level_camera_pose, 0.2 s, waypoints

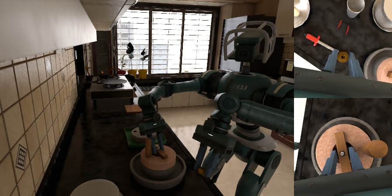R 52 444 744, 24 89 -38, -84 0 -54, 30. L 171 366 505, -31 92 -23, -61 -1 79, 27. Base. Camera 552, 0 28 96, 100 -1 0
R513611436524589462416500446030 L543592376469592477439499579027 B500500500

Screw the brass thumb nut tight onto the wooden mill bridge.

R513611436523589462415499447034 L543592376469592477439499579000
